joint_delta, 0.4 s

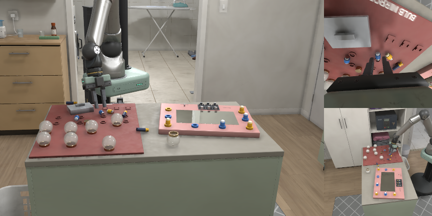R joints 29 27 -14 116 41 27 -69, 455 -309 49, 34 -4 -94, 13 99 0, 24. Torso joints 502. Base. Camera 1679 -988 563, -72 60 -35, 63 78 3

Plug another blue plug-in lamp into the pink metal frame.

R525525529506531470463500 B500500500
